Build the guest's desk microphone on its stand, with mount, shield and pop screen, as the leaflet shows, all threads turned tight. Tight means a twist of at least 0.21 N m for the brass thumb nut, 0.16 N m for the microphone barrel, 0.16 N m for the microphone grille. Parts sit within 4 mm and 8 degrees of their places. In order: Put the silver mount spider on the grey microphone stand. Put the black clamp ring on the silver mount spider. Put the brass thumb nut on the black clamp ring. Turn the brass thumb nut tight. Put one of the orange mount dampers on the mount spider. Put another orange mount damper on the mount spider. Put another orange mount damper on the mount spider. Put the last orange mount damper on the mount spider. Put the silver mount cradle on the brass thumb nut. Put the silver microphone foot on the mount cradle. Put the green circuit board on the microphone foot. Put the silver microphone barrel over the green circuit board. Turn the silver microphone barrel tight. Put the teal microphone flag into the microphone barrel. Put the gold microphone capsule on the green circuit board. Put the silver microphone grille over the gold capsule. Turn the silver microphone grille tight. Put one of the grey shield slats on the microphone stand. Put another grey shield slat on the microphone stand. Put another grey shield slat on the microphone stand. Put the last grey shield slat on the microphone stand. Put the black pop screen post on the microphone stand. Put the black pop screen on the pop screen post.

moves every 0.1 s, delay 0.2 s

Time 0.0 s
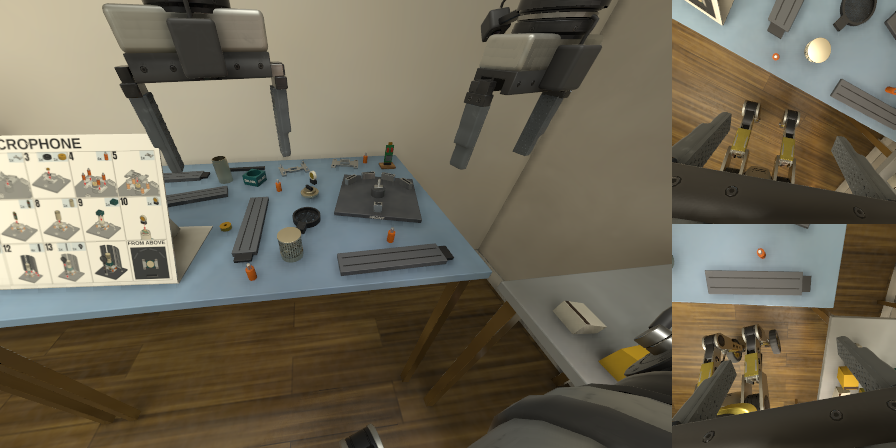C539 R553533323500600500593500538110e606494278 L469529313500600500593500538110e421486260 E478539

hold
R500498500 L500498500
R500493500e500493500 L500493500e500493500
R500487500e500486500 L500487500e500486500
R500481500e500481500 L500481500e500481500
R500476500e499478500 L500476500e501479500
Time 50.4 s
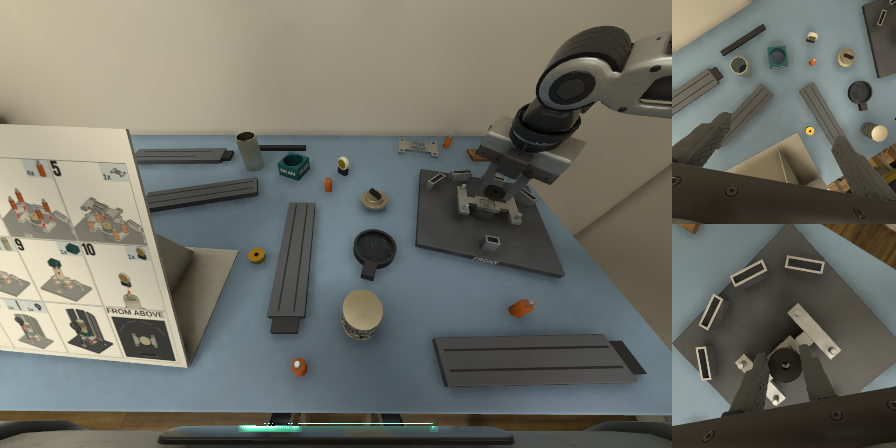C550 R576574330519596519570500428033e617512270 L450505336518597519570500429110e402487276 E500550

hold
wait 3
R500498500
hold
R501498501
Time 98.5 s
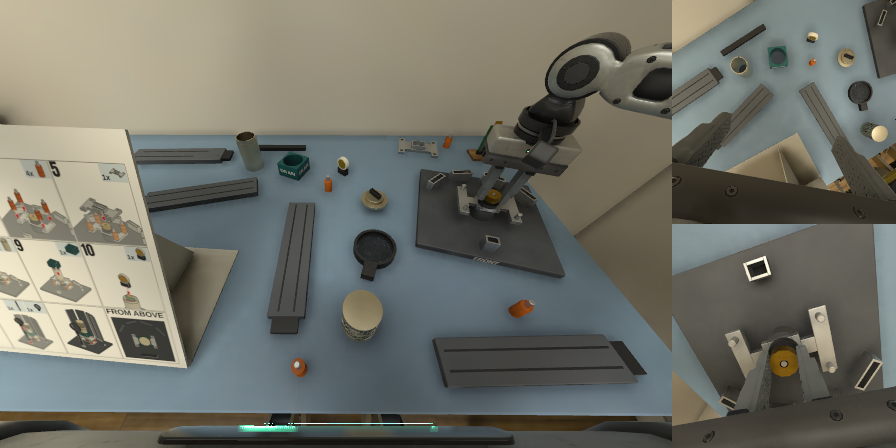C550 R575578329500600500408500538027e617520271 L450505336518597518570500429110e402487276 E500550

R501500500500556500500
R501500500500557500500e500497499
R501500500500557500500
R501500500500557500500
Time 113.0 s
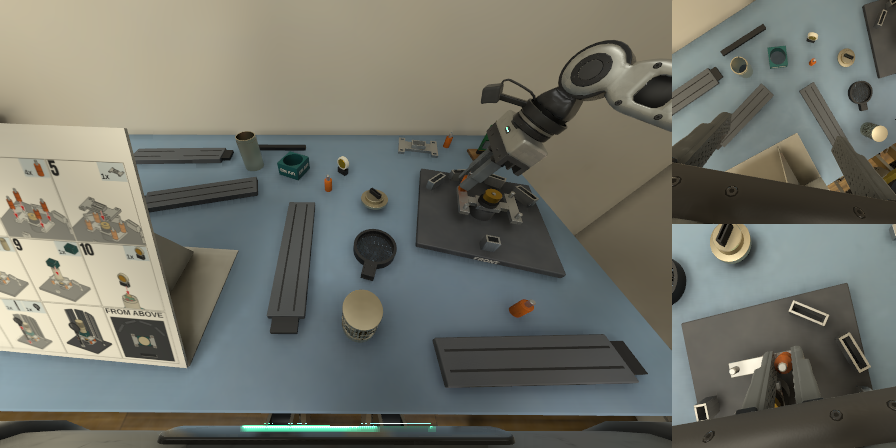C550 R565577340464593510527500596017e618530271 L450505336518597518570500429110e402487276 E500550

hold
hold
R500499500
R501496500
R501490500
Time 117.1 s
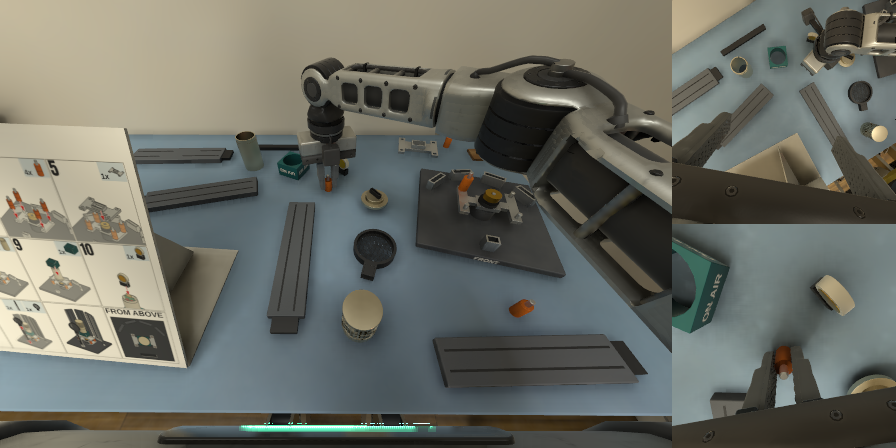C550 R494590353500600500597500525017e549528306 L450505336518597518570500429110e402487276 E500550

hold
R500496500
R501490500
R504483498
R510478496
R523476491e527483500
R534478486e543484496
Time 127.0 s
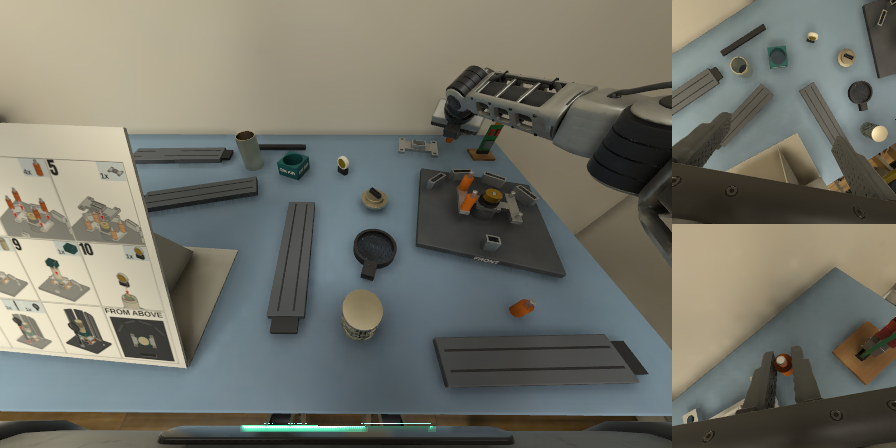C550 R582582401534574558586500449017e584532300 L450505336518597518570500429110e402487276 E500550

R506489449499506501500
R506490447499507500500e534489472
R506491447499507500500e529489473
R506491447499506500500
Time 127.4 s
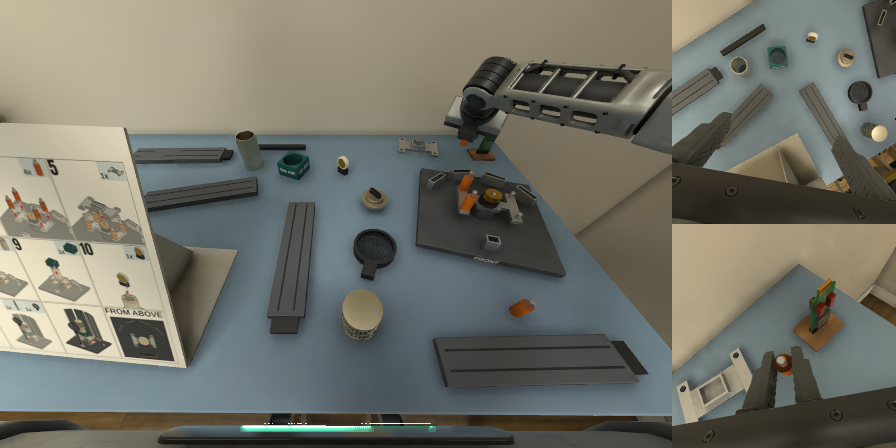C550 R584576383537574555582501443017e600525291 L450505336518597518570500429110e402487276 E500550

R506491447499506500500
R506490447500507500500
R506490447500507500500
R506492452499506500500
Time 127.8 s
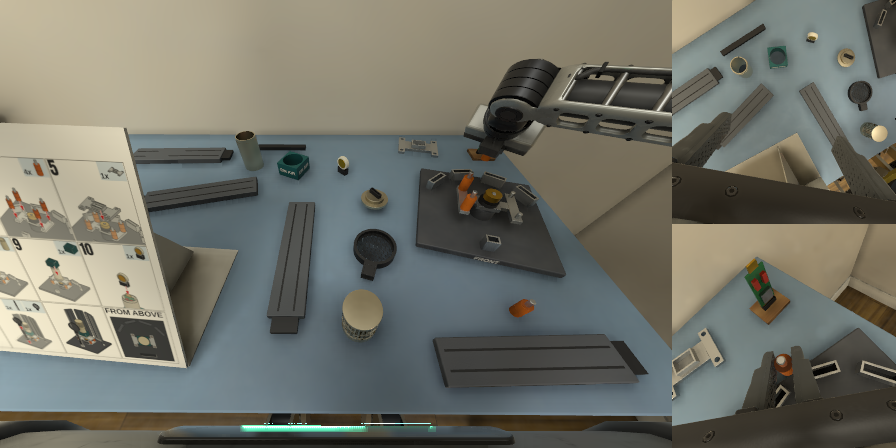C550 R587572360542574552577501436017e612522279 L450505336518597518570500429110e402487276 E500550

R505495459499505500500e512498479
R503501472499504500500
R502505484
R501507493
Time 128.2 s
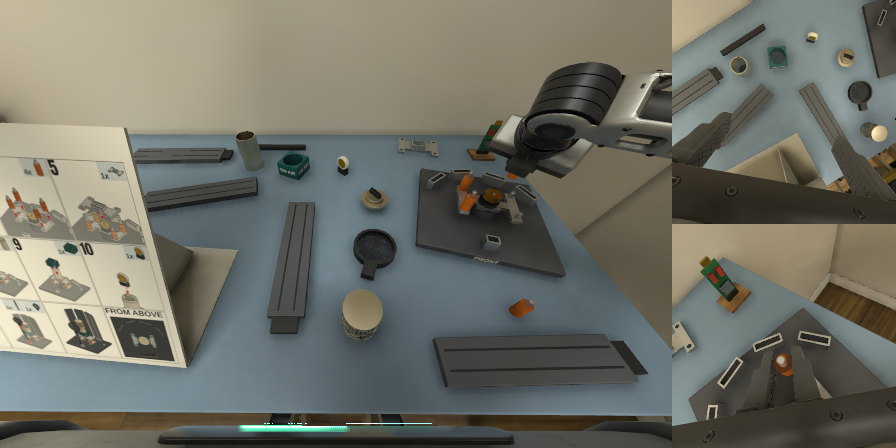C550 R589568339546574548571501430017e620522267 L450505336518597518570500429110e402487276 E500550

R501505498
R500503500
hold
hold
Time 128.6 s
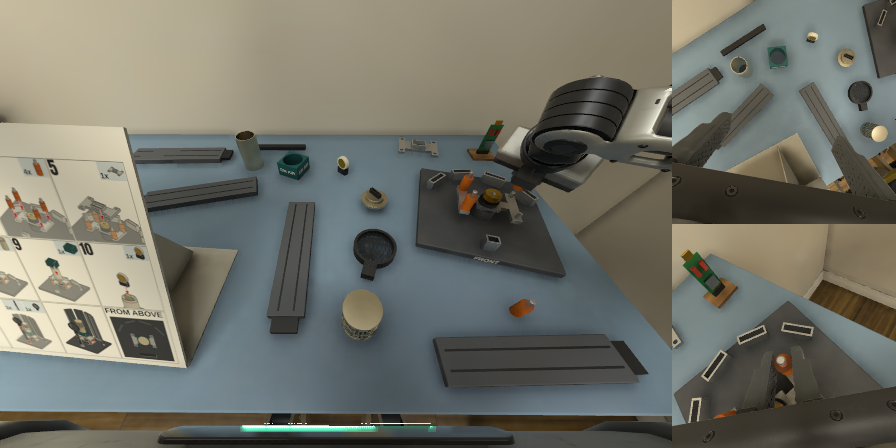C550 R590570334547575547570500429017e621523265 L450505336518597518570500429110e402487276 E500550

hold
R500501501
R500502501
R500504501
R500505500
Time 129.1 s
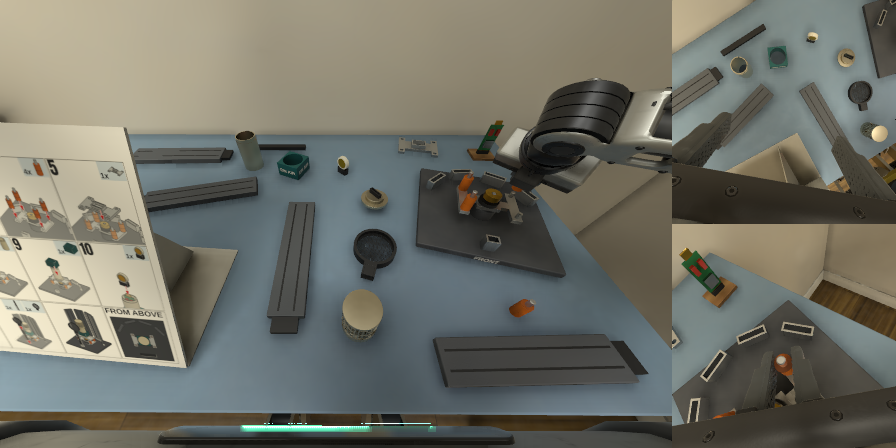C550 R590571335547575547570500429017e621523265 L450505336518597518570500429110e402487276 E500550

R500505500
R500505500
R500505500
R500505500
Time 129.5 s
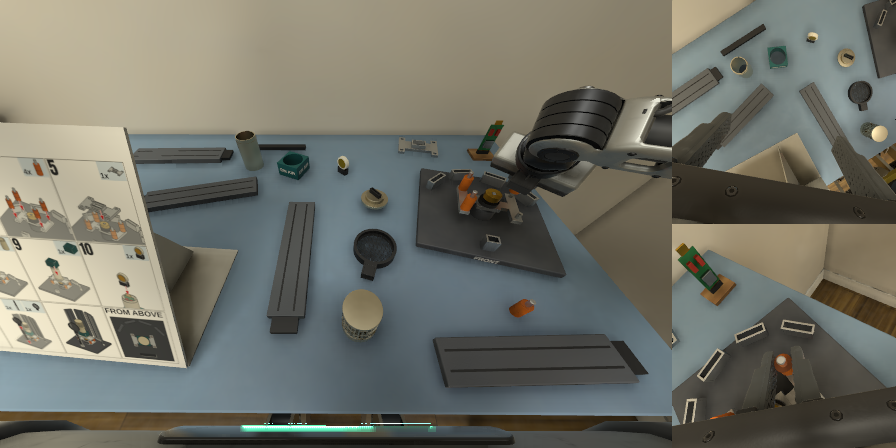C550 R590573335547575547570500429017e621524266 L450505336518597518570500429110e402487276 E500550

R499507500500500500500
R499506500
R499505500
R499505500
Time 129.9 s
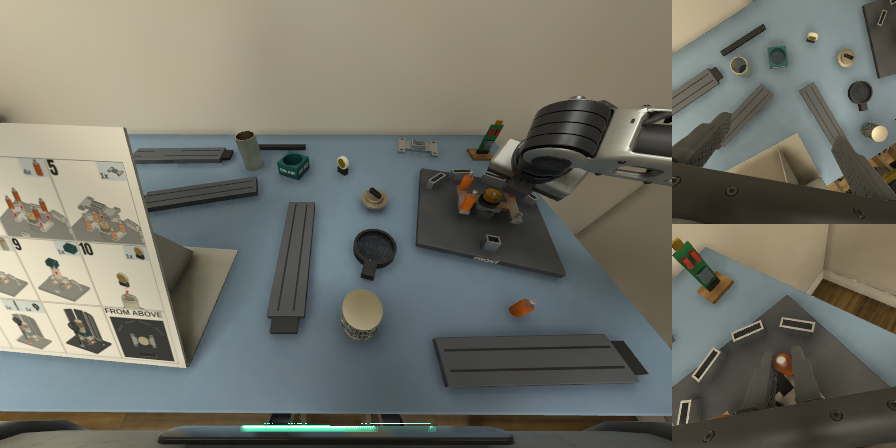C550 R590575335548574547570500429017e621525266 L450505336518597518570500429110e402487276 E500550

hold
hold
R499503500
hold
hold
R500500500500500500500
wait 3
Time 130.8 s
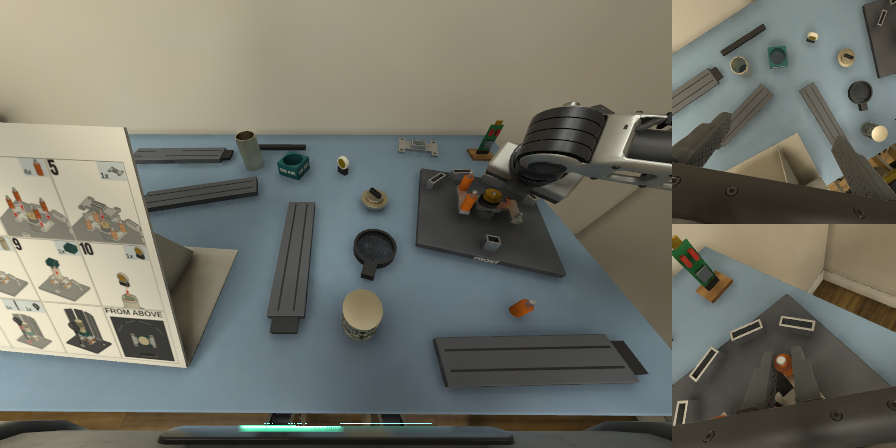C550 R590576335548574547570500429017e620525266 L450505336518597518570500429110e402487276 E500550

R500500500500500500515
hold
hold
hold
R500499500
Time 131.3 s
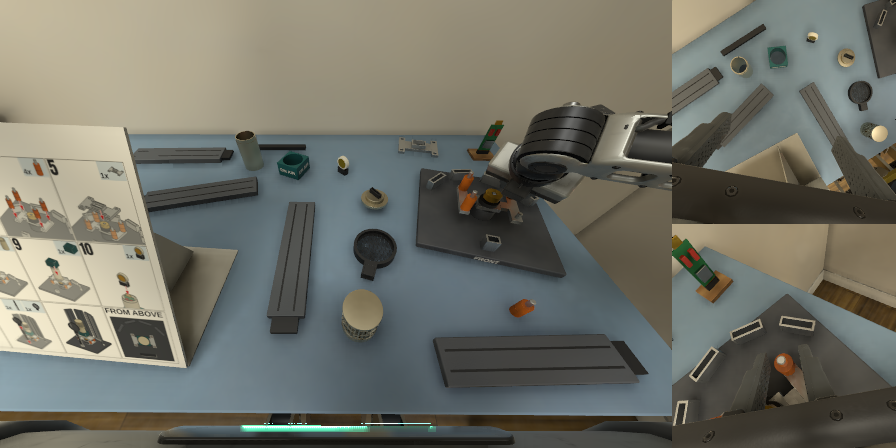C550 R590576335548574547570500429032e621525266 L450505336518597518570500429110e402487276 E500550

R498497499
R496492496499500501500
R495486493497499500500
R493482488494496499500
R490484481487492498500
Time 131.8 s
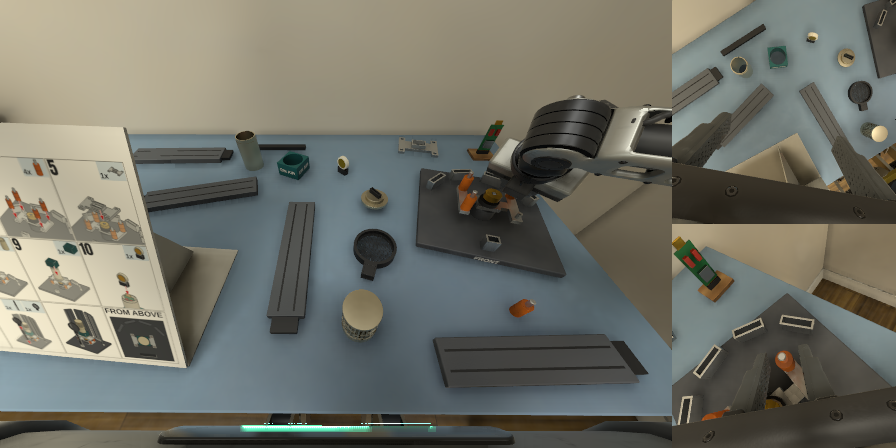C550 R589574334548575546570500429032e620525266 L450505336518597518570500429110e402487276 E500550

R489490472480487498500
R488497466474483498500
R488502462471480499510
R487507461469477500500
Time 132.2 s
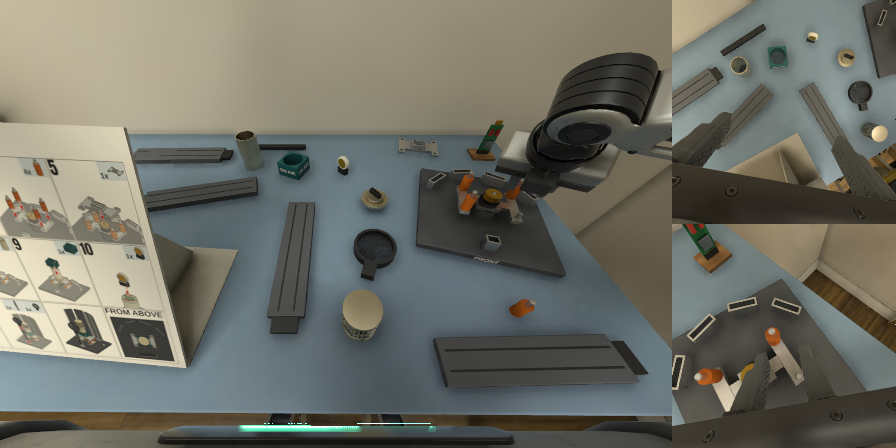C550 R584568324543583535580483442032e621522265 L450505336518597518570500429110e402487276 E500550

R487510461470476502500e500498499
R486513460471476504500e500498499
R486513460471476506500
R487512460472476508500
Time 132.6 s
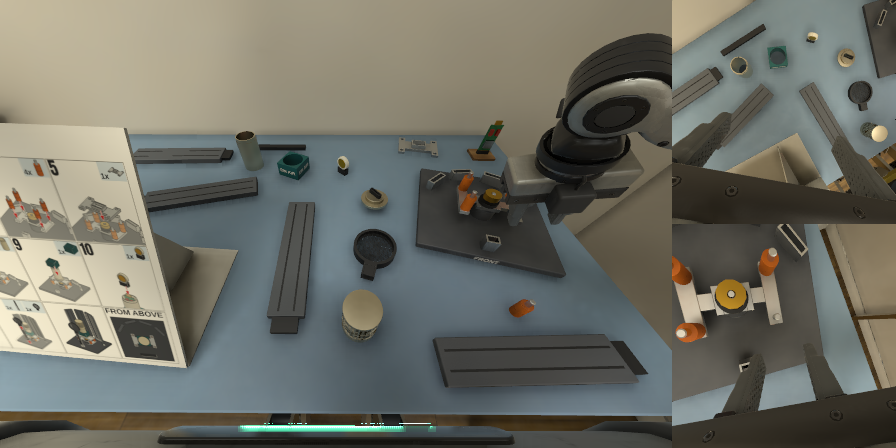C550 R579571307535593509593467485042e621521264 L450505336518597518570500429110e402487276 E500550

R487509461473476510500
R488507463476477511500
R489505469480481511500
R492503478485487508500
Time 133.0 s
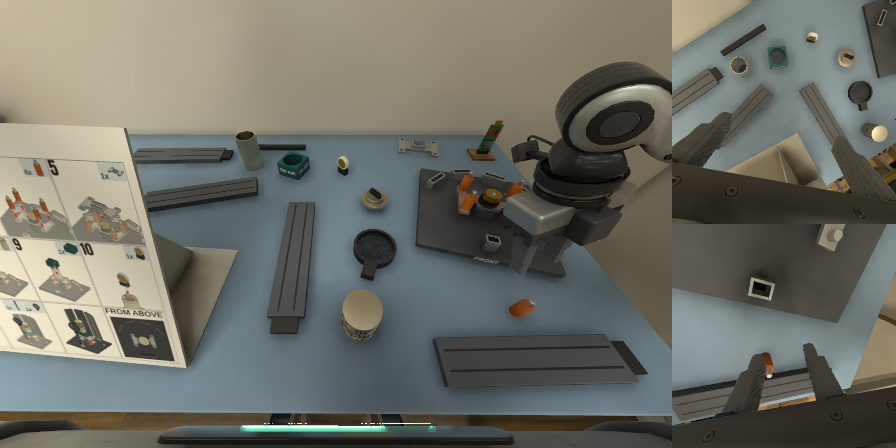C550 R573576290524595481593482531042e622522264 L450505336518597518570500429110e402487276 E500550

R495502487491492505500
R498501494
hold
R500500500500500500500
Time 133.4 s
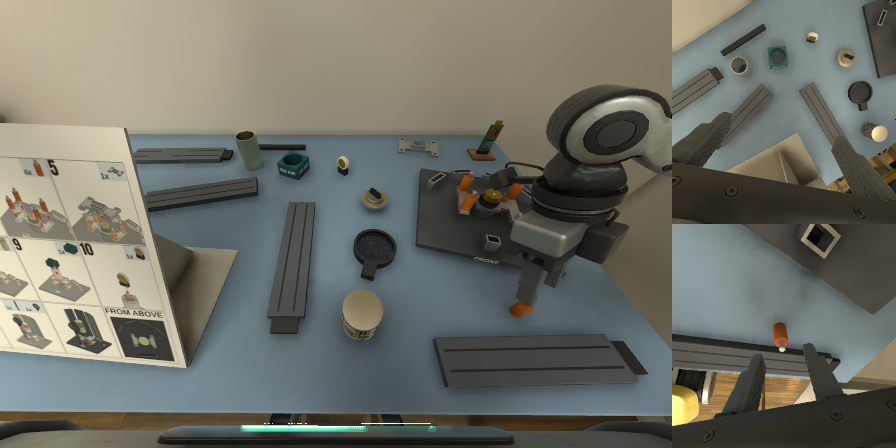C550 R570577281519593467587500549042e622524263 L450505336518597518570500429110e402487276 E500550

hold
R500501500
R501505499
R502511498
R502517496
R502520496500500501500
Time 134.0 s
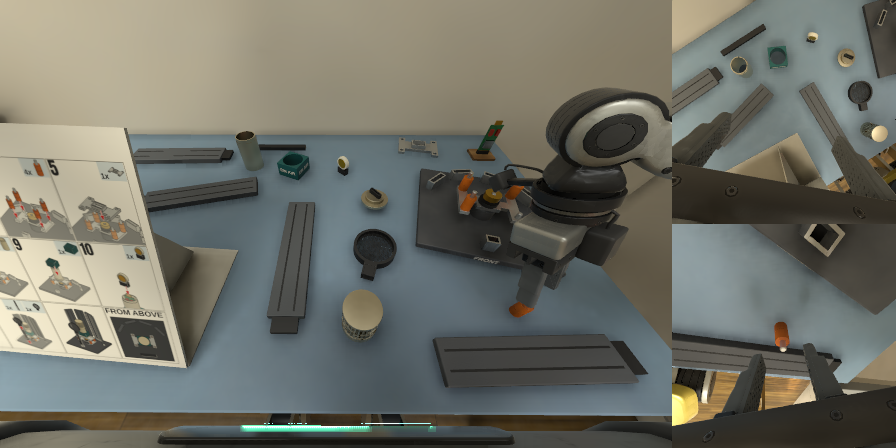C550 R570578281519593467587500549042e622524263 L450505336518597518570500429110e402487276 E500550

R502518496
R501514497
R500509498
R500505500
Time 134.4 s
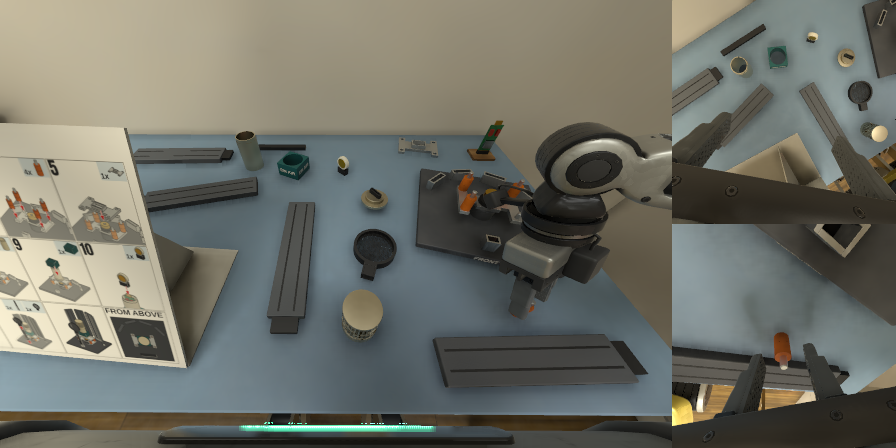C550 R571586279518593467587501549042e623527261 L450505336518597518570500429110e402487276 E500550

R500502500
hold
R500500500500500500471
hold
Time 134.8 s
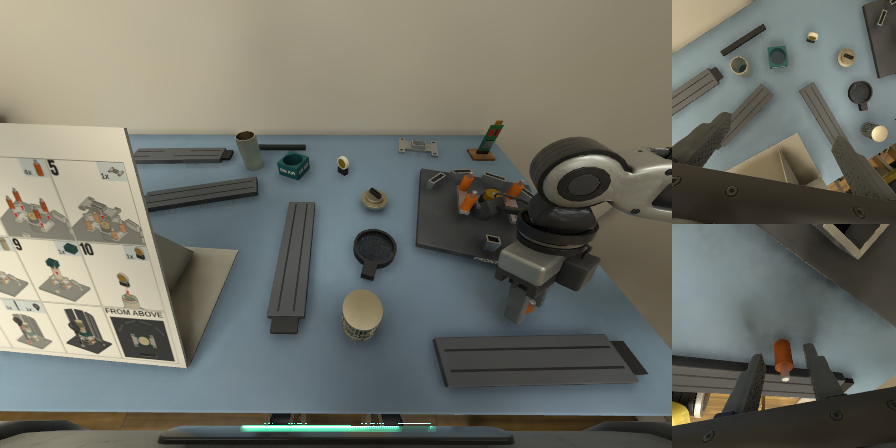C550 R571588279518593467587501549042e623528261 L450505336518597518570500429110e402487276 E500550

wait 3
R500500500500500500495
hold
hold
R500496500
R500491500
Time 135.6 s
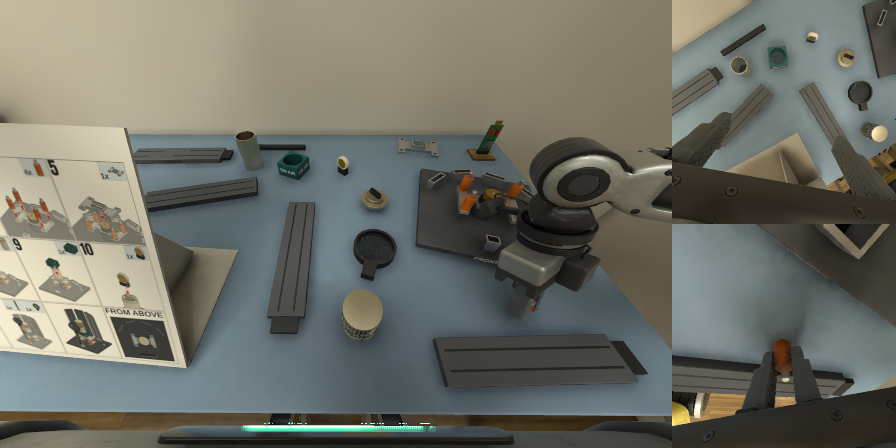C550 R571589279518593467587501549017e623528261 L450505336518597518570500429110e402487276 E500550

R501485503501502500500e501492497
R503481508501505500500
R507480518501510500500
R510481529501517500500
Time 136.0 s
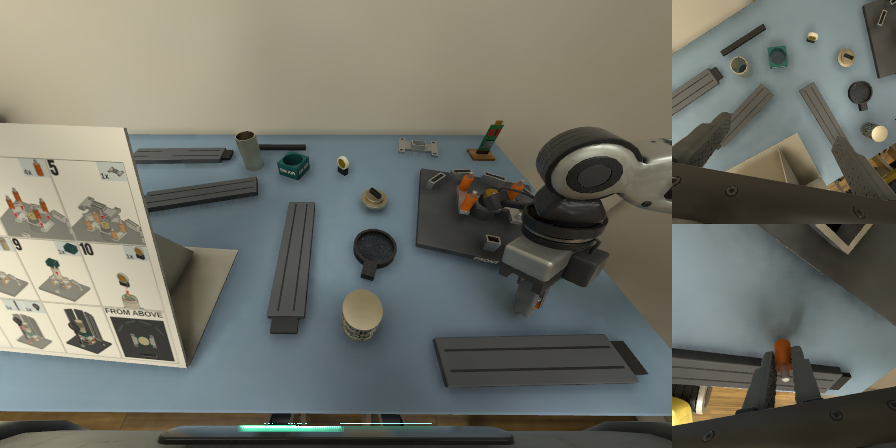C550 R571585279518593467587500548017e623526261 L450505336518597518570500429110e402487276 E500550

R513483539501522500500
R515484545501525500500
R516484547501527500500
R515485546500527500500
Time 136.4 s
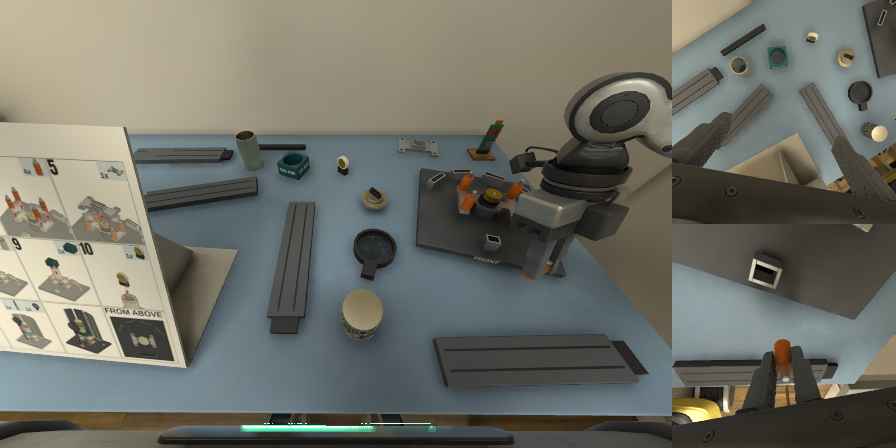C550 R575576291509593465596500526017e623524261 L450504336518597519570500429110e402487276 E500550

R514488542499524500500e490493518
R512492536499520499500e490491516
R508498525500514499500e493496511
R504504514500507499500
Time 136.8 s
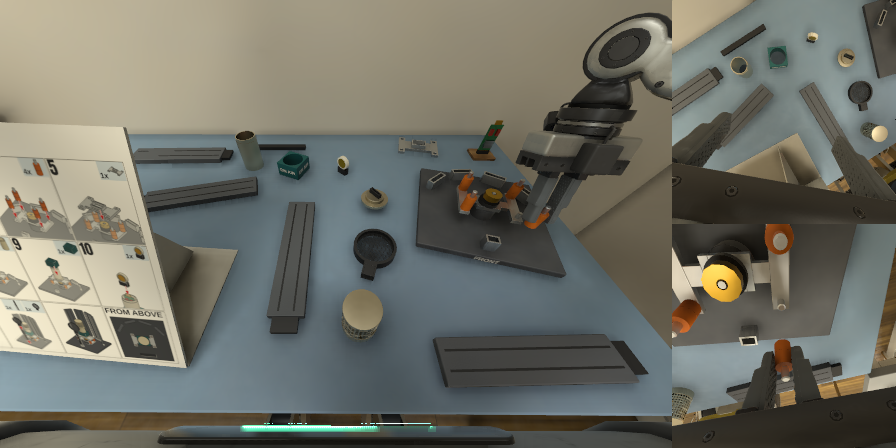C550 R582570310495593463599501487017e620522267 L450505336518597519570500429110e402487276 E500550

R502506506500503500500
R500505501
hold
hold
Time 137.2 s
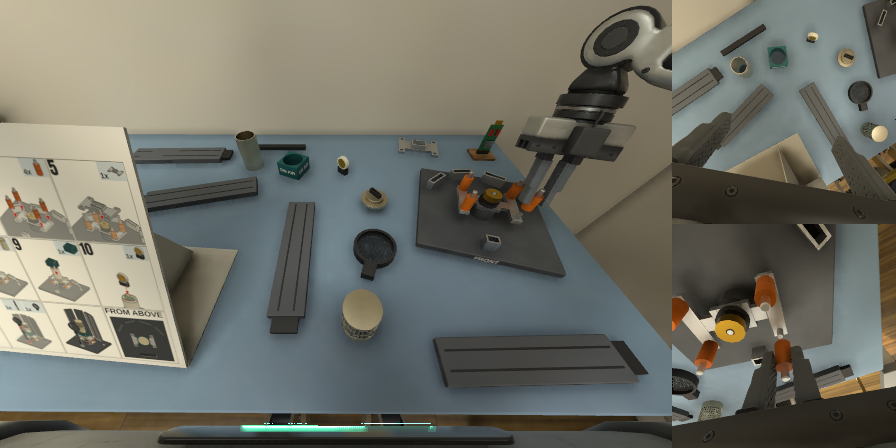C550 R584570318490593464596500473017e617521271 L450505336518597518570500429110e402487276 E500550

hold
R500501500
R500502500
R499504500
R499505500
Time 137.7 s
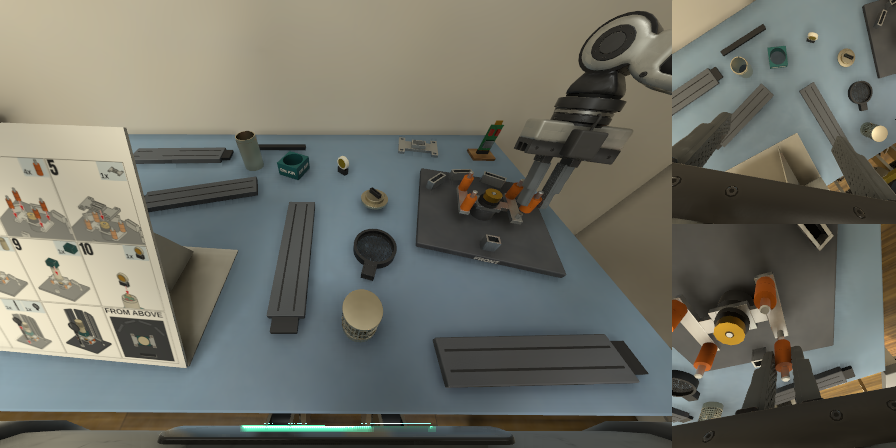C550 R584571318490593464596500473017e617521271 L450505336518597518570500429110e402487276 E500550

R500505500
R500505500
R500505500
R500505500
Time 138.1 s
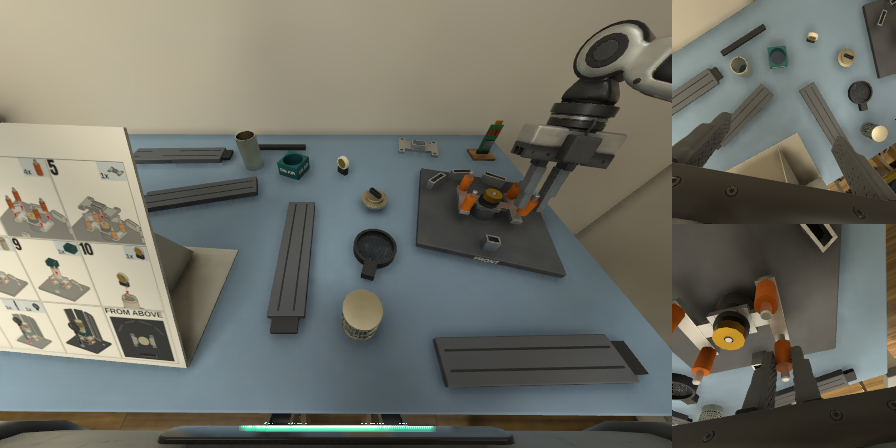C550 R584573318490593464596500473017e617522271 L450505336518597518570500429110e402487276 E500550

R500505500
R500506500
R500505500
R500504500
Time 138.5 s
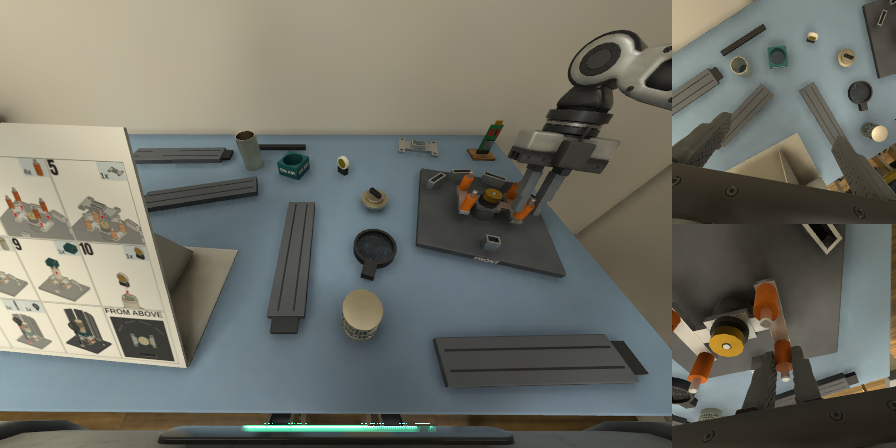C550 R584575318490593464596500473017e617523271 L450505336518597518570500429110e402487276 E500550

R500503500
hold
hold
R500500500
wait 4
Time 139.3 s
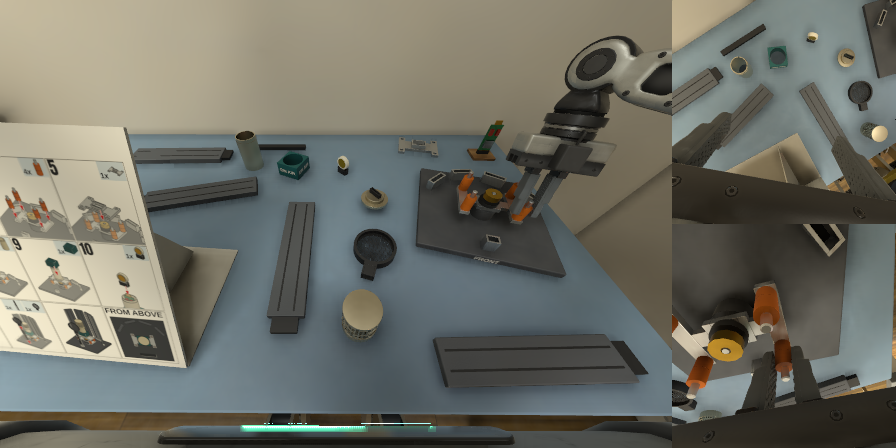C550 R584576318490593464596500473017e617523271 L450505336518597518570500429110e402487276 E500550

hold
R500500500500500500515
hold
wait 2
R501498500
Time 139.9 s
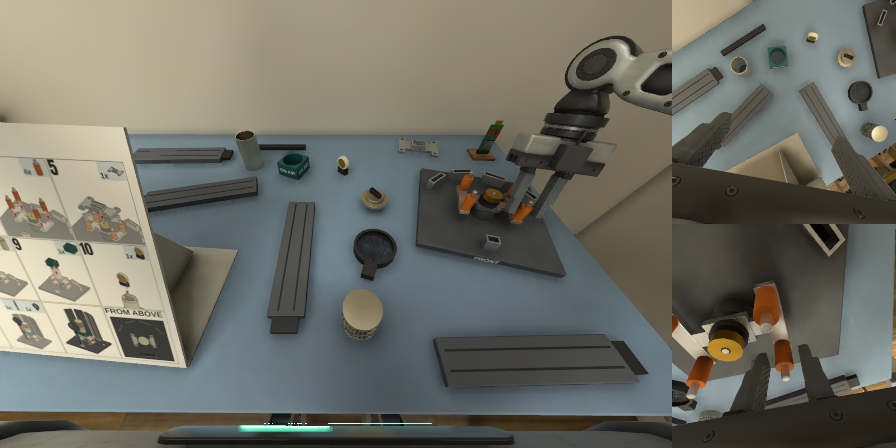C550 R584576318490593464596500473032e618523271 L450505336518597518570500429110e402487276 E500550

R501493501
R500486505
R498479510502500499500
R495477521506500498500
R490479534511499498500
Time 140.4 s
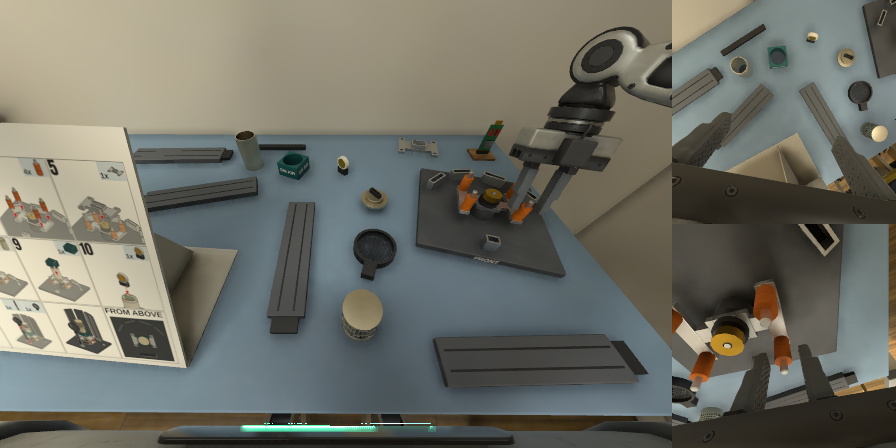C550 R584573319490593464596500473032e617522272 L450505336518597518570500429110e402487276 E500550

R486483545515499497531
R483489552518499496500e480489522
R482498555519499495500e479492521
R481508556520499495500e479498521
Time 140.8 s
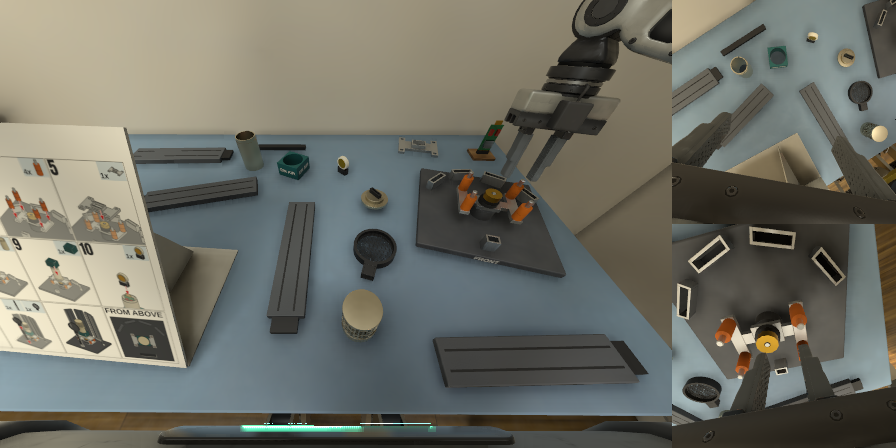C550 R580564332493597478597501474044e612518278 L450505336518597518570500429110e402487276 E500550

R482516556520499495500e479505521
R482520556520499495500e479507519
R481520556520498496500e477509520
R481518557520498495500e474508519
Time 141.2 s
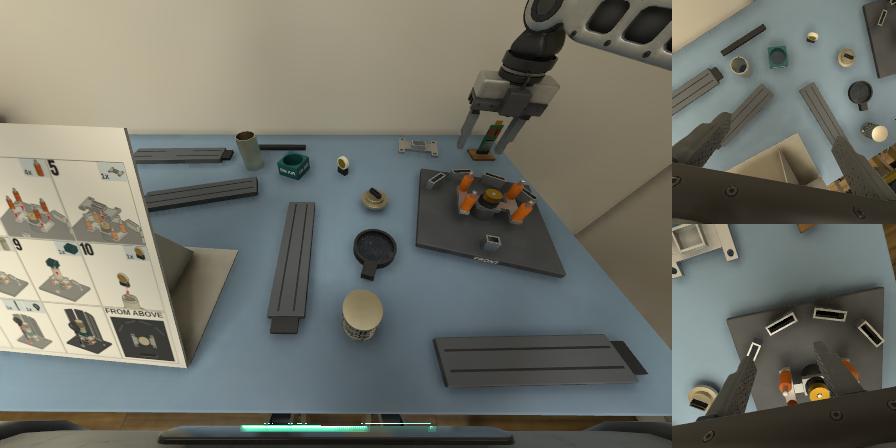C550 R572566357501600506597501476063e602517288 L450505336518597519570500429110e402487276 E500550

R482515556520499495500
R482512555520499495500
R485509546517499496500
R489506532512499497500
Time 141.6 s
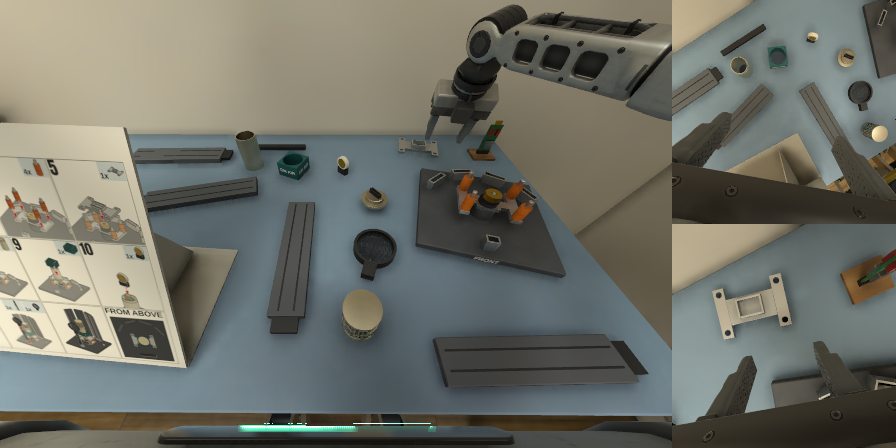C550 R564574381507594534598500478063e590521297 L450505336518597519570500429110e402487276 E500550

R494503518507500498500
R498502507503500499500
hold
R501500500
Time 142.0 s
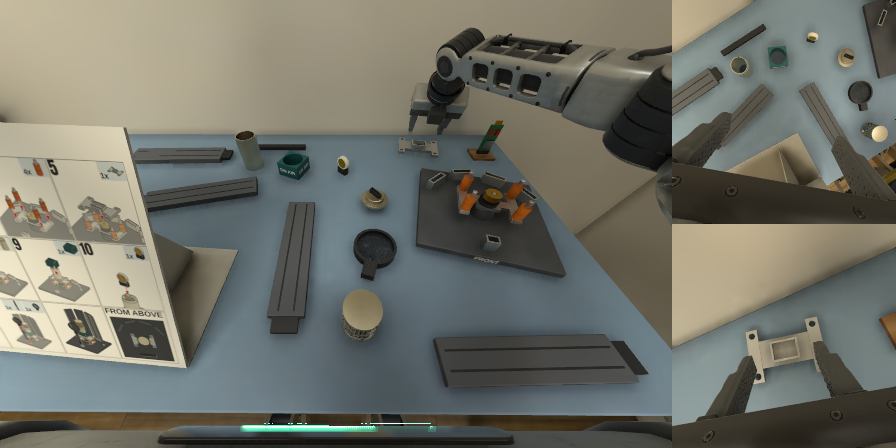C550 R559576396511586551598500479063e581525302 L450505336518597519570500429110e402487276 E500550

hold
R501502501
R501507502501500500500
R501514504
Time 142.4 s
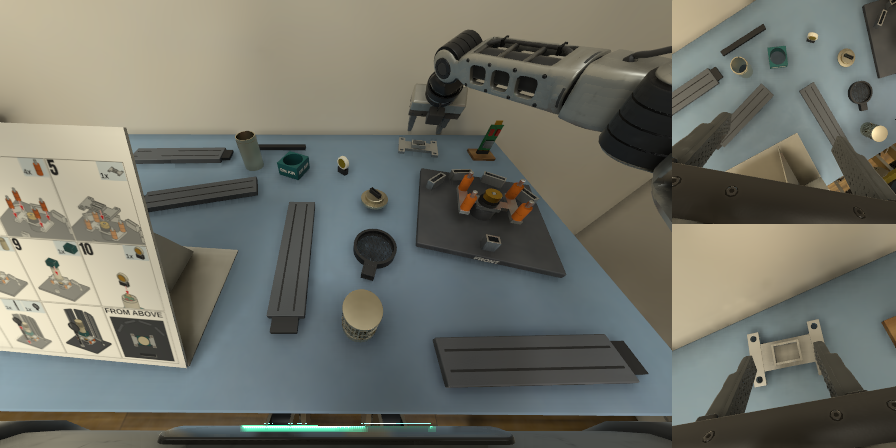C550 R559576396511585551598500479063e581525302 L450505336518597518570500429110e402487276 E500550

R501519506
R501521506
R501518505
R501513504
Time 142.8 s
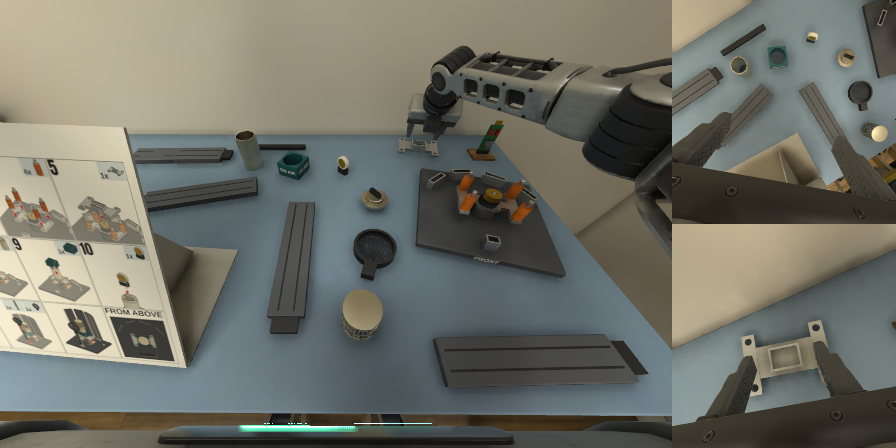C550 R559583398511585552598500479063e579528302 L450505336518597518570500429110e402487276 E500550

R500508503501500501500
R500505501
hold
hold
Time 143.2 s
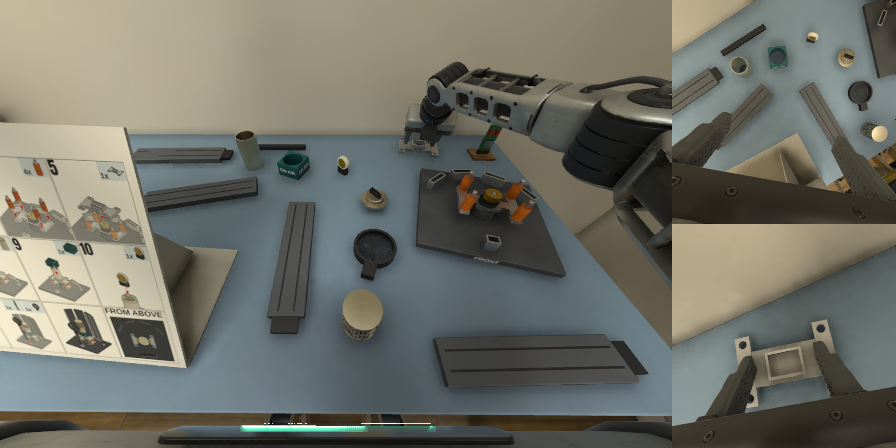C550 R560588400511584553598501479063e577532303 L450505336518597518570500429110e402487276 E500550

R500500500500500500470
hold
hold
hold
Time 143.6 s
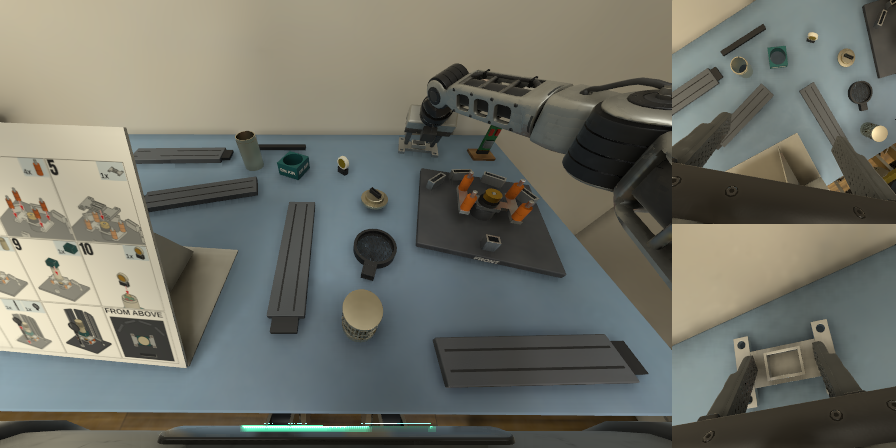C550 R560588400511584553598501479046e577532303 L450505336518597518570500429110e402487276 E500550

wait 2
R500495500
R500490499
R501482496e506486498 Le500500500
R502477490500501500500
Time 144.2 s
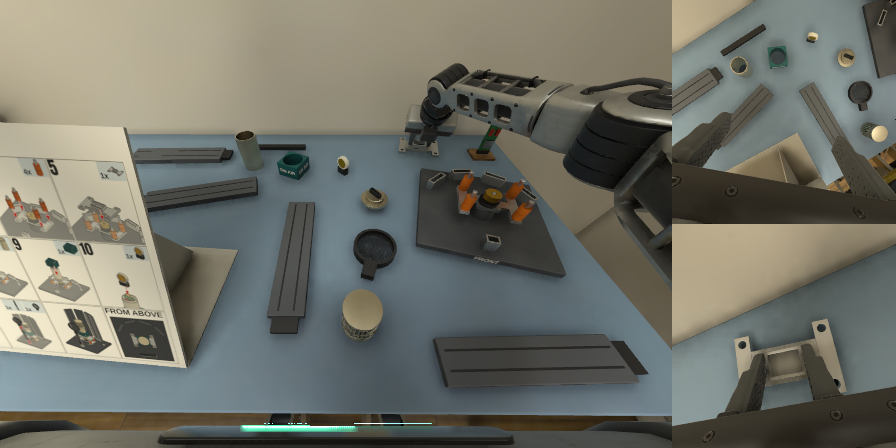C550 R560588400511584553598501479038e577532303 L450505336518597518570500429110e402487276 E500550

R505476477
R508478464500501500500
R511478455
R512478450499501500500
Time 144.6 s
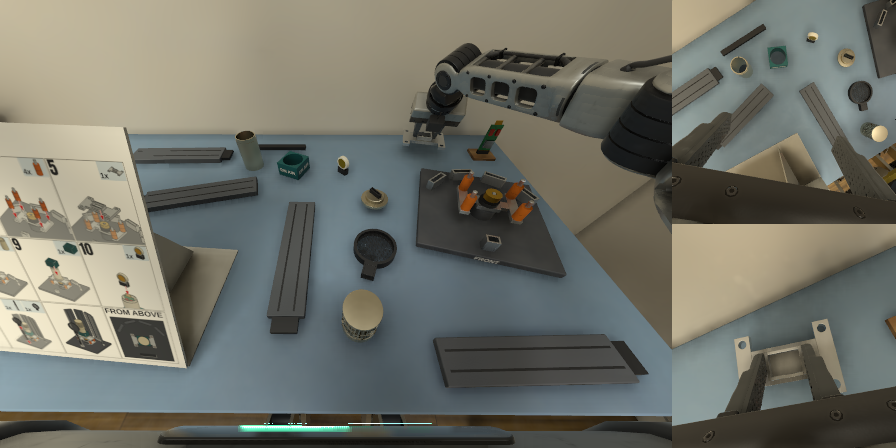C550 R561579394511584553598501479039e584525300 L450505336518597518570500429110e402487276 E500550

R512478449499502500500e537483469
R512478449
R512478449499502500500
R512480449
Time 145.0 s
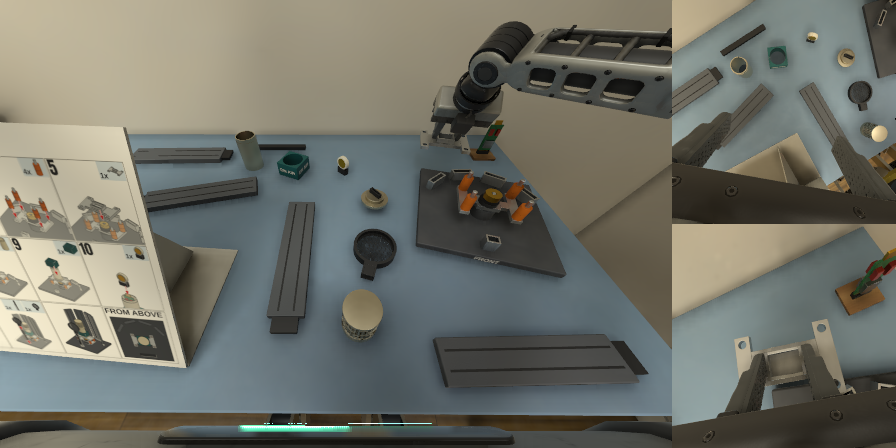C550 R565570374512584553597501477039e603518288 L450504336518597518570500429110e402487276 E500550

R512484448
R512489448500501500500
R512495450500502500500e521503464
R510500455499502500500
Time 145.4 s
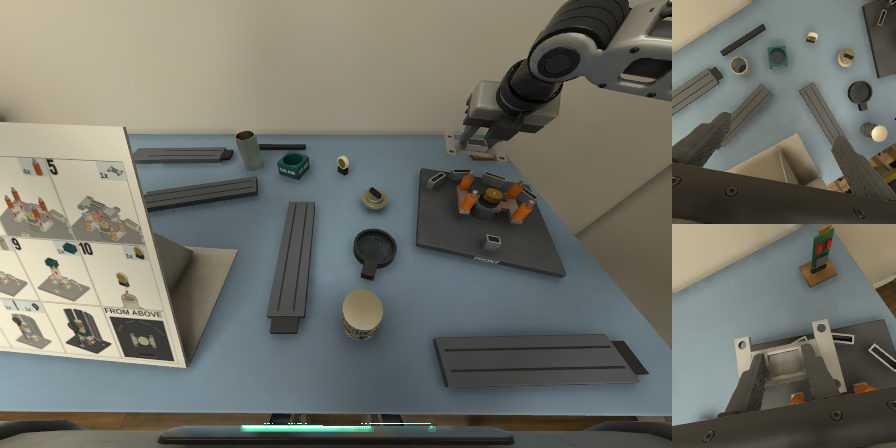C550 R571561351513584552597501475039e616516273 L450504336518597518570500429110e402487276 E500550

R507505468
R505508482
R502507493
R501505498
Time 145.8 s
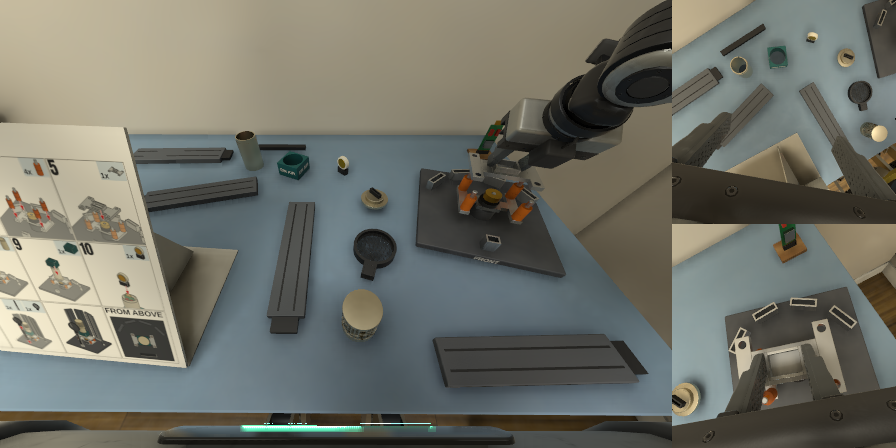C550 R575561333514584552596501473039e623519259 L450505336518597518570500429110e402487276 E500550

hold
R500501500
hold
hold
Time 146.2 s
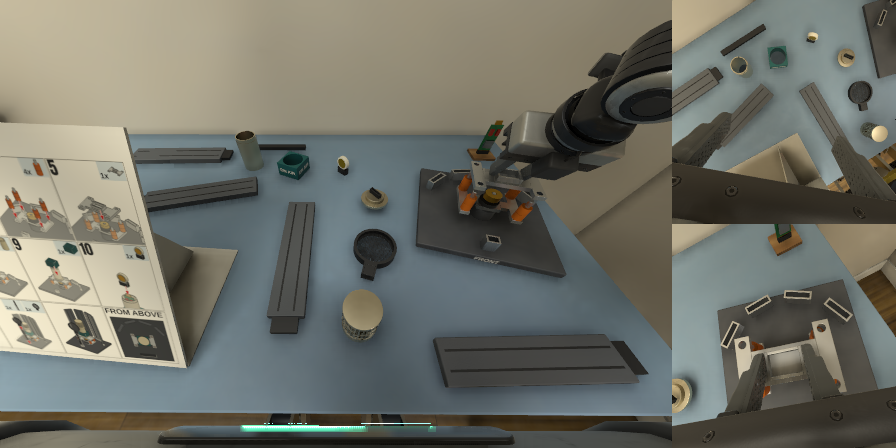C550 R576563331514585551596501473039e624520257 L450505336518597518570500429110e402487276 E500550

hold
R499501500501500500500
R499503500
R500504500
R501505500
R500505499
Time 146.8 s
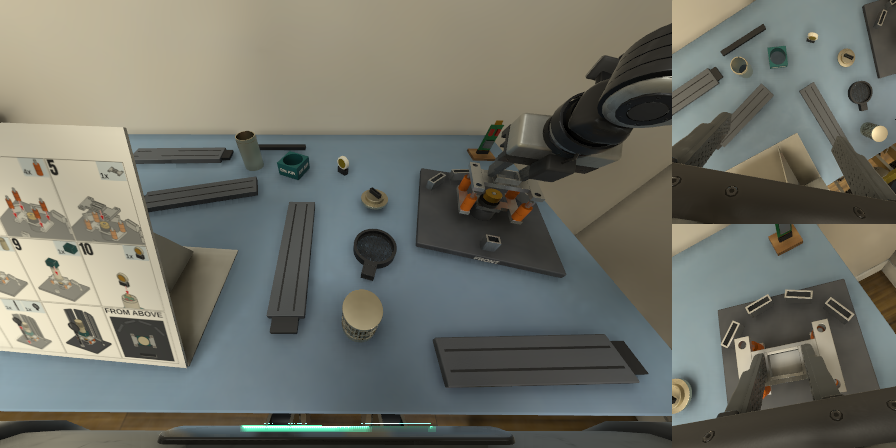C550 R575564331514584552596501473039e624521257 L450505336518597518570500429110e402487276 E500550

R500505499
R500505500
R500506500
R500505500
